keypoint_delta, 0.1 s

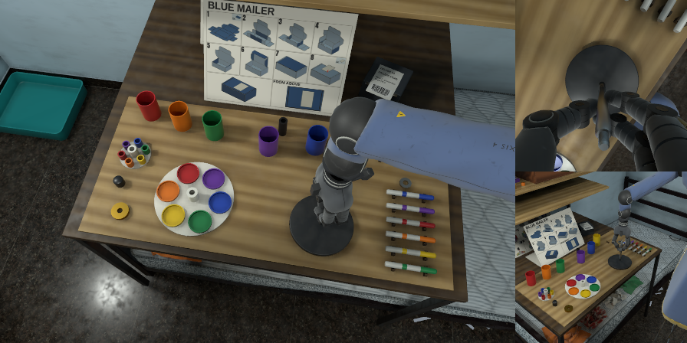R 148 883 337, 0 100 0, 26 0 -97, 0, tips 0 -13 176, 15 13 178, -15 -1 173. Base. Camera 1797, -1 90 44, 100 1 0

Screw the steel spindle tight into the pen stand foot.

R499500500506499501494499500t500519491i500481492m500496498 B500500500
